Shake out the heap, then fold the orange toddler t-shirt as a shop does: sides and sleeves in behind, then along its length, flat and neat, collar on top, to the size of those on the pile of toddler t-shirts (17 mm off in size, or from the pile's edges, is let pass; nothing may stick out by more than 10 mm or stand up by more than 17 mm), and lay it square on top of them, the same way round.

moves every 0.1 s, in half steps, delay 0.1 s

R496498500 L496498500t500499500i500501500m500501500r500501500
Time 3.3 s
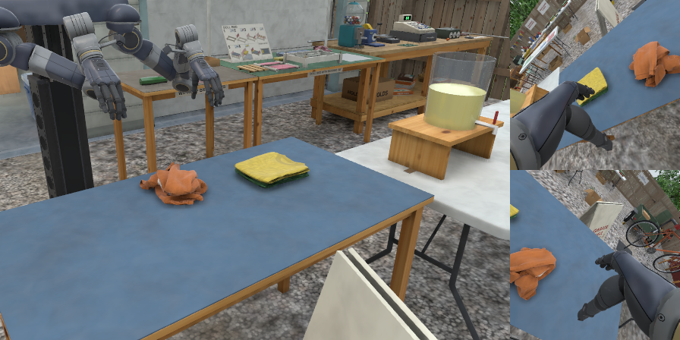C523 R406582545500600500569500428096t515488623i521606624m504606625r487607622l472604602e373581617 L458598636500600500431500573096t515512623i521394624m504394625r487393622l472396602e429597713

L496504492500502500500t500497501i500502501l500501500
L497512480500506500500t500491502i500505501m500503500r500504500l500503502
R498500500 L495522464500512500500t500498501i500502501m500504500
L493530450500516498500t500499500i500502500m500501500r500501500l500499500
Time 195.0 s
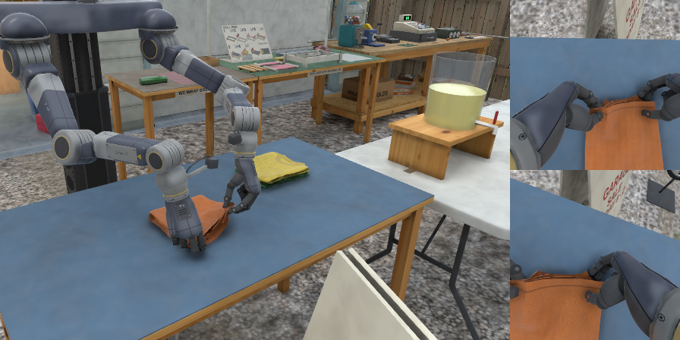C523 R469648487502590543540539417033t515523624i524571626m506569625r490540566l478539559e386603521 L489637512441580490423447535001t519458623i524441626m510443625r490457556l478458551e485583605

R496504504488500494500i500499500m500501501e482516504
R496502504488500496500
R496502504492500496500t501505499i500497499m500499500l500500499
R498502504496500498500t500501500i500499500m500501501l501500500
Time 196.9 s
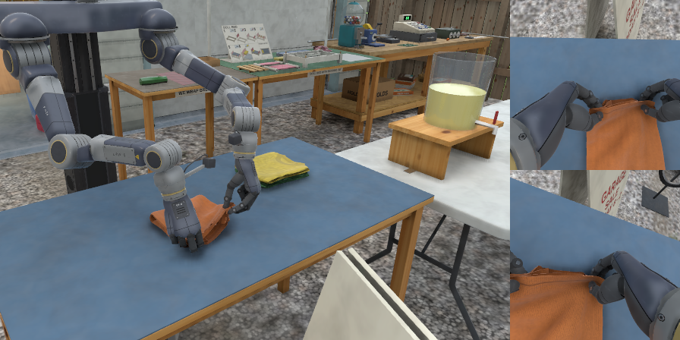C523 R468649488503590543540539417001t517543620i523559623m506559623r490540562l479540556e384604521 L489637511441580490423447535001t519458623i524441626m510443625r490457556l478458551e485583605

R496500502508500504500t499499501i500499501m500499501r500500497l501501498
R498500502508500504500i500498500m500498500r500500497l500500498
R498500502510500504500t499499501l500500498
R496502504512500506500r500501498l500500498
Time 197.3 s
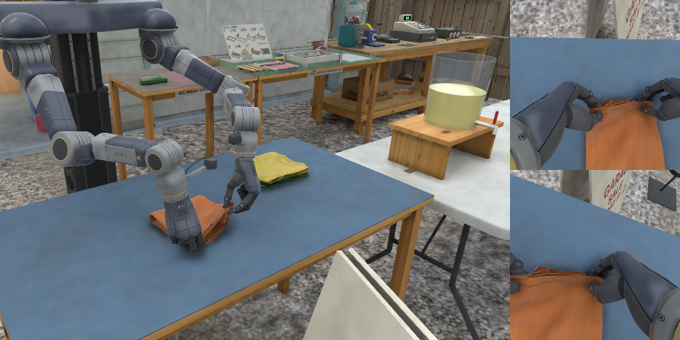C523 R468649489500587549538546420003t516540622i523559624m506559624r490540559l479540553e387601520 L489637512441580490423447535001t519458623i524441626m510443625r490457556l478458551e485583605

R496502504512500506500l500501498
R498502502514500506500t500506498i500497499m500497499
R498504502516500506500t501511496i500494498m500495498r499501499
R496504504512500506500t501513495i499493498m500494498l500501499
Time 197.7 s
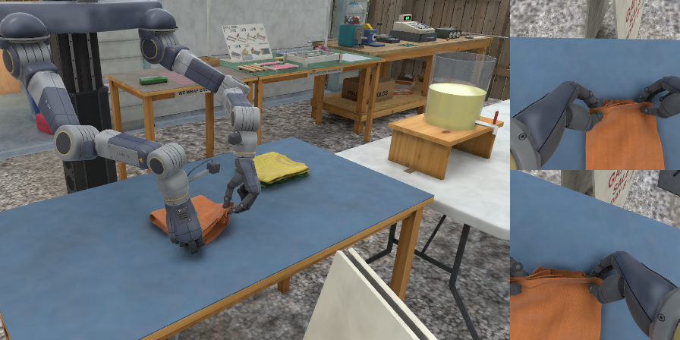C523 R468649489495581559536556425001t516541622i523557624m506557623r490541557l479541551e391595518 L489637511441580490423447535001t519458623i524441626m510443625r490457556l478458551e485583605

Rt501515494i499493498m500493497r500501499
Rt502516493i498492497r500502499
Ri499492497m499493497
R496502504502500500500t501513495i499493498m499494498
Rt501511496i499494498m499495498
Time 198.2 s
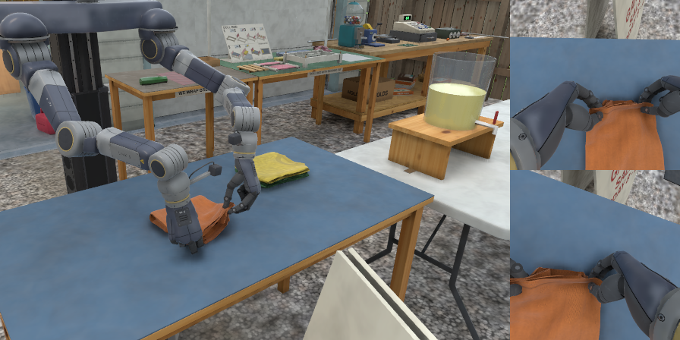C523 R467649489495580559535557426001t516541622i523557624m506556623r490543556l478542551e392594518 L489637512441580490423447535001t519458623i524441626m510443625r490457556l478458551e485583605

R496504504t501509497i499495499m500496499
Rt501514495i499493498m500494498l500500501
Rt503524489i498488495m499489495
Rt503525488i498488495m499489494
Ri498487495m499488494
Rt503525488l500500499
hold
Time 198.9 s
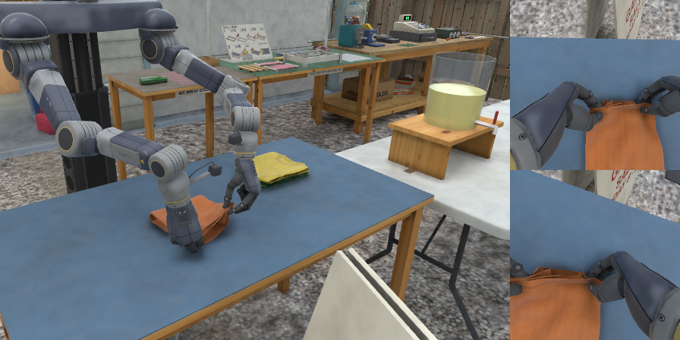C523 R467649489495580560535558426000t516540623i524556625m507555624r490543556l478542551e392594518 L489637511441580490423447535001t519458623i524441626m510443625r490457556l478458551e485583605

Rt503526487
R498500504m499488494
R498494504i497487494
R496486504
R496476502t502525488i497487495 L498496502
R494472502t501518493i498491497m498492496r500500499
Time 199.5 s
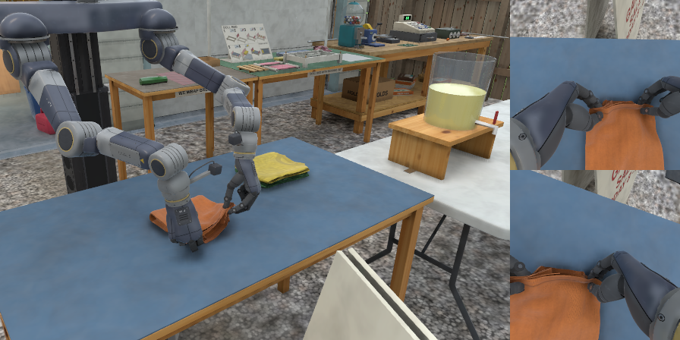C523 R467647489494580560535558426000t517540623i524556625m508555624r490543556l478542551e392594518 L489637511441580490423447535001t519458623i524441626m510443625r490457556l478458551e485583605

R494470502t500511496i499494498m498495498 L498496502
R494470504 L498496502498500500500
R494468504 L498494502
R492470506498500498500t500512496 L496494504498500498500
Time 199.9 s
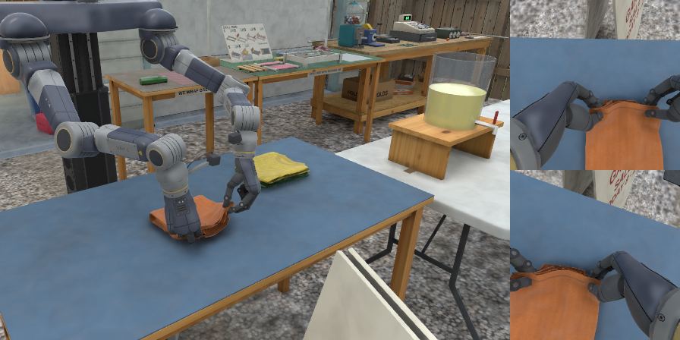C523 R466640490495580560535558426001t516540623i524556625m506555625r490543555l478542550e391594517 L489636512441580489423447535001t519458623i524441626m510443625r490457556l478458551e485583606

R492470508494500496500 L494490504496500496500
R490470508494500494500 L492486506494500494500
R490470508494498494500 L492482510494500494500
R490472510494498496500 L492480512494500496500e510496518
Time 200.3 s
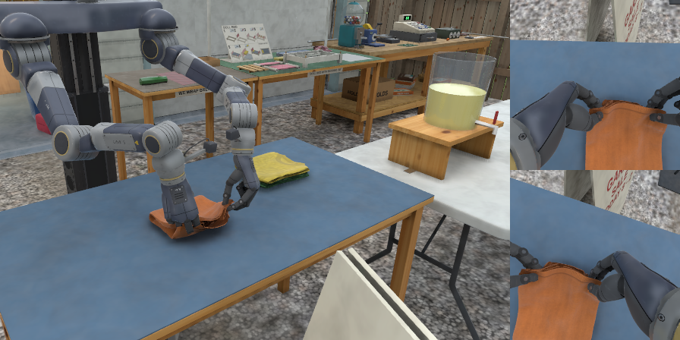C523 R465634491498583556537553424001t516540623i524556625m506555625r490543555l478542550e388598518 L488634513444582486420452537001t519458623i524441626m510443625r490457556l478458551e486583609

R490472512494500496500 L488476510494500496500
R488474512496500494500 L488474512494500494500
R488474512496500494500 L488474512494502494500
R488478512496500496500 L490476512496502496500
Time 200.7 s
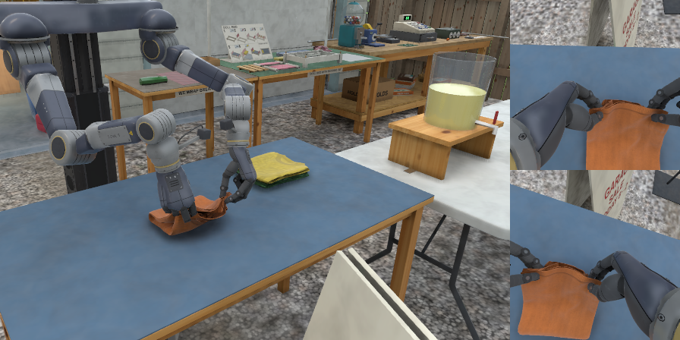C523 R463629493501585553539549422001t516540623i524556625m506555625r490543555l478542550e385601519 L486629515447583483419456539001t519458623i524441626m510443625r490457556l478458551e488583614

R492484508 L492482508496500498500
R496490504498500498500 L494488506
R498494502
hold
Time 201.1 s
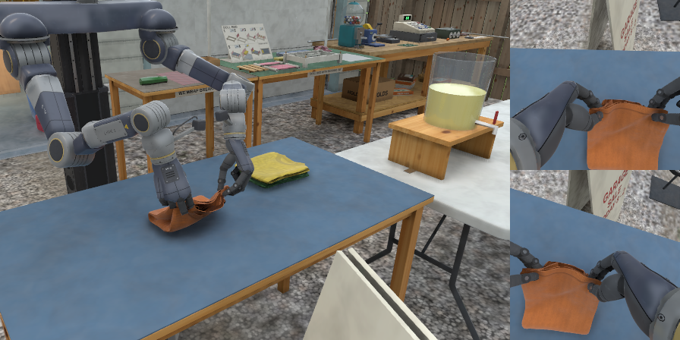C523 R462626494503586551540546421001t516540623i524556625m506555625r490543555l478542550e385602519 L485626516448583481418458540001t519458623i524441626m510443625r490457556l478458551e489583615

hold
hold
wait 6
R494492506498500498500 L494492504498500498500
R490486510496498496500 L492486508496500496500
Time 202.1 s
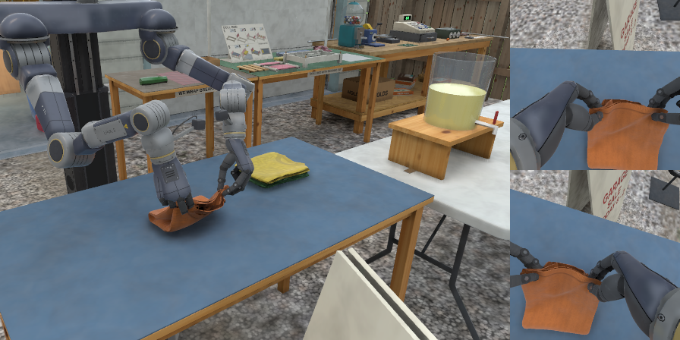C523 R461625495503586551541545421001t516540623i524556625m506555625r490543555l478542550e384603519 L484625516449584480418459540001t519458623i524441626m510443625r490457556l478458551e489583616

R486478512496496494500 L488478514494502496500
R484470516494496494500 L484472518492502494500
R482468518494496494500 L481468520492502492500
R482470518494496492500e484510500 L481470520492502494500e505494520
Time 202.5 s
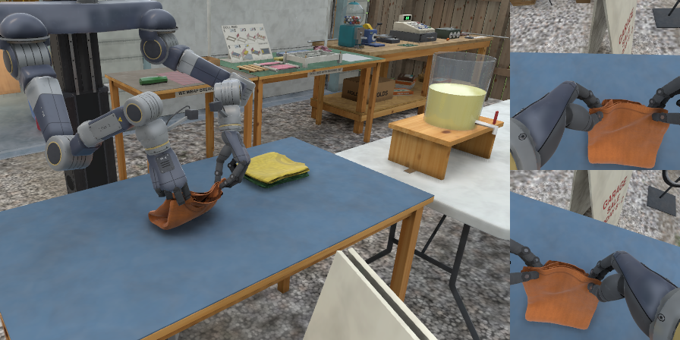C523 R459620497506588548545540420000t516540623i524556625m506556625r490543555l478542550e382605520 L482620519452585477417465543001t519458623i524441626m510443625r490457556l478458551e490583620

R482470518494496492500 L482470518492502494500e505494522
R481470520492496492500 L482470518492502494500e503498520
R479468519492496492500 L481470520492502494500e503498520
R479470519494496492500 L481470522492504492500
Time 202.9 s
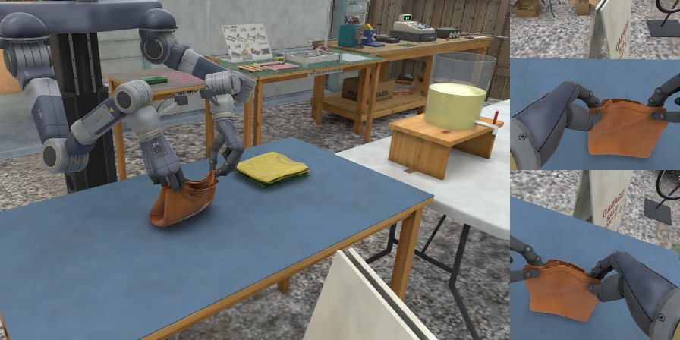C523 R455613501510590543549533420000t516540623i524556625m506556625r490543555l478542550e378608521 L478614523456585472416472546001t519458623i524441626m510443625r490457556l478458551e491582626

R479470519494494492500 L479470521492504492500
R479470519492494492500 L479470521490502494500
R479470519492496492500 L479470521490502494500
R479472521492496492500 L479472521492502492500
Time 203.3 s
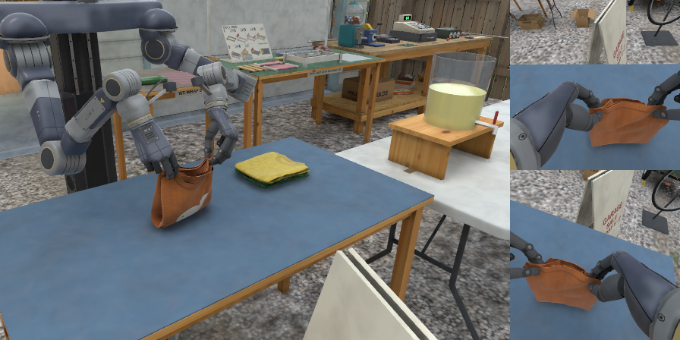C523 R451607505515591538554525420000t516540623i524556625m506556625r490543555l478542550e376610522 L474607527461586467415480550001t519458623i524441626m510443625r490457556l478458551e491583631

R479472521492494492500 L479472521492502492500
R479470519492494492500 L479472519490504492500
R480470517492496492500 L482470518490504492500e502496516
R480470515492496492500 L484470516492504492500e504492512
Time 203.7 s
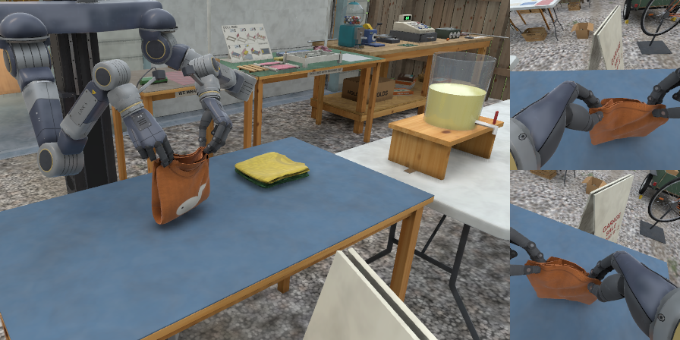C523 R447601509519592533559516421000t516540623i524556625m506556625r490543555l478542550e375611523 L470601531465586462416489552001t519458623i524441626m510443625r490457556l478458551e491582634

R482468516492496492500 L484468514492506492500e504492510
R482468514492496492500 L482468512490506494500e502492510
R480468511492496492500 L482470508492506494500
R482472510492496492500 L484472506492506494500
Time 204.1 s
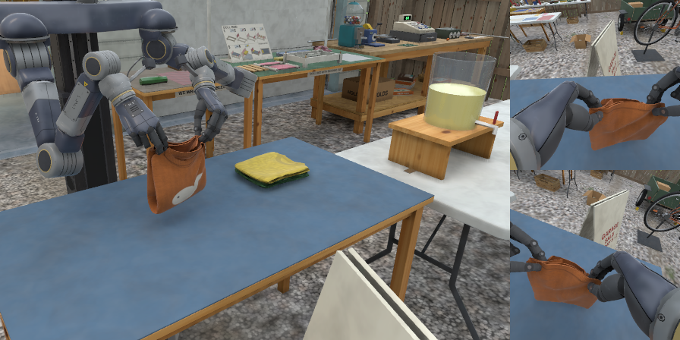C523 R443594512524593528562507422000t516540623i524556625m506556625r490543555l478542550e374611523 L467594534469585458417497556001t519458623i524441626m510443625r490457556l478458551e491581637

R486478506494498494500 L488478504494506494500
R490486504 L492484502496504496500
R494492502 L496492502
hold
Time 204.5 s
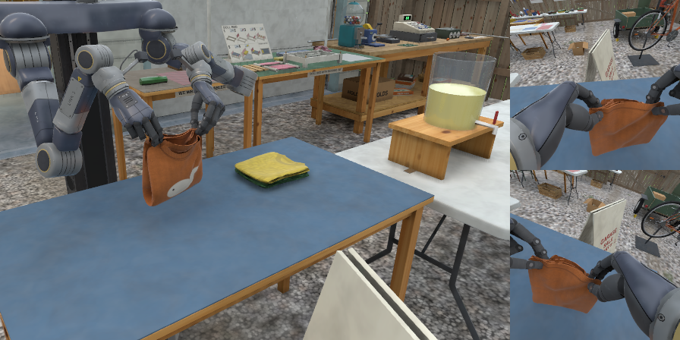C523 R441591513527593526562504422000t516540623i524556625m506556625r490543555l478542550e374611522 L466591534470585456419502559001t520458623i524441626m510443625r490457556l478458551e492580637

hold
R498498502498500500500
hold
hold
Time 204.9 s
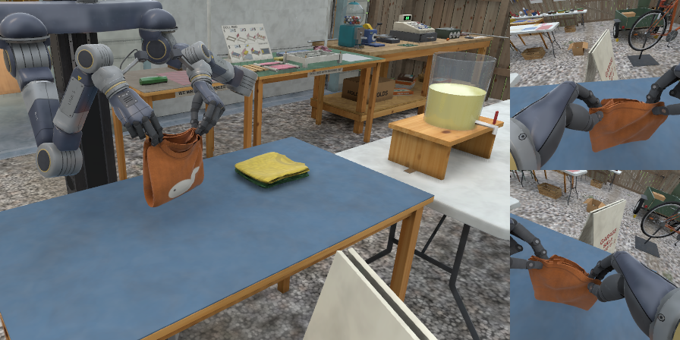C523 R441591513527593525562503422000t516540623i524556625m506556625r490543555l478542550e374611522 L466591534470585456419502559001t520458623i524441626m510443625r490457556l478458551e492580637

R498500500
hold
hold
hold
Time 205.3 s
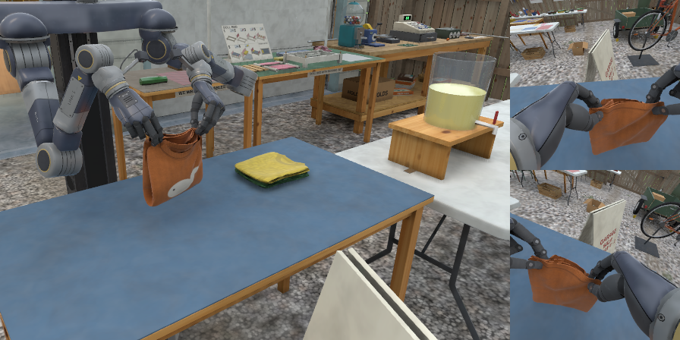C523 R441591512527593525562503422000t516540623i524556625m506556625r490543555l478542550e374611522 L466591534470585456419502559001t520458623i524441626m510443625r490457556l478458551e492580637

hold
hold
hold
hold
